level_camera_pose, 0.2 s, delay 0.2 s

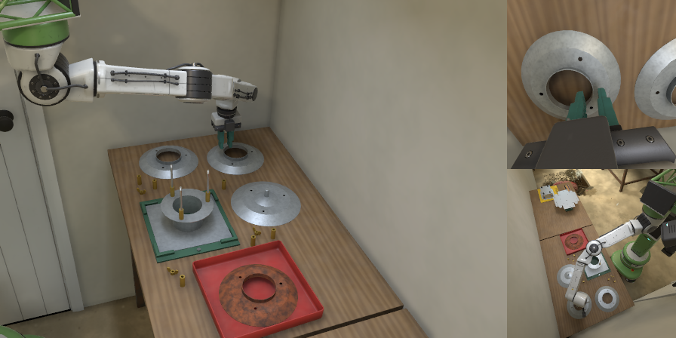R -41 979 1519, -1 100 0, -93 0 -36, 22. Base. Camera 1044, 4 58 81, 100 -6 0
R490745630499600500407500464022 B500500500

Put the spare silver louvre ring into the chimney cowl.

R490746630
